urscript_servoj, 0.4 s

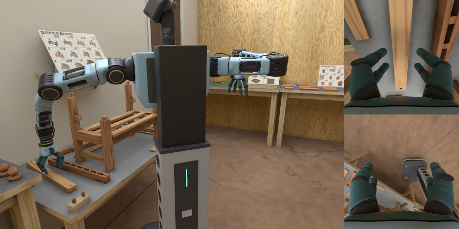R joints 91 130 -80 134 -83 98 4, 217 -469 411, 0 0 -100, -100 0 0, 112, tips 19 -66 131, 19 66 131, -19 66 131, -19 -66 131. L joints 26 82 -79 68 -72 39 -76, 272 605 75, 0 -1 -100, 61 -80 0, 59, tips 19 38 131, 19 -37 131, -19 -37 131, -19 38 131. Torso joints 714. Base. Camera -915 273 648, 92 -27 -27, -28 -96 -3
servoj([1.5825, 2.2708, -1.3922, 2.3405, -1.4462, 1.7099, 0.0780]) # right
rq_move(0) # right
set_thumb([0.019, -0.066, 0.131]) # right
set_index([0.019, 0.066, 0.131]) # right
set_middle([-0.019, 0.066, 0.131]) # right
set_ring([-0.019, -0.066, 0.131]) # right
servoj([0.4492, 1.4377, -1.3786, 1.1893, -1.2651, 0.6796, -1.3322]) # left
rq_move(121) # left
set_thumb([0.019, 0.038, 0.131]) # left
set_index([0.019, -0.037, 0.131]) # left
set_middle([-0.019, -0.037, 0.131]) # left
set_ring([-0.019, 0.038, 0.131]) # left
set_torso([0.714])
set_base([0.000, 0.000, 0.0000])

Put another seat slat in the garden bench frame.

servoj([0.4123, 1.3062, -1.3797, 1.0292, -1.2196, 0.6442, -1.4064]) # left
rq_move(118) # left
set_index([0.019, -0.038, 0.131]) # left
set_middle([-0.019, -0.038, 0.131]) # left
set_ring([-0.019, 0.038, 0.132]) # left
set_base([0.000, 0.000, -0.0001])
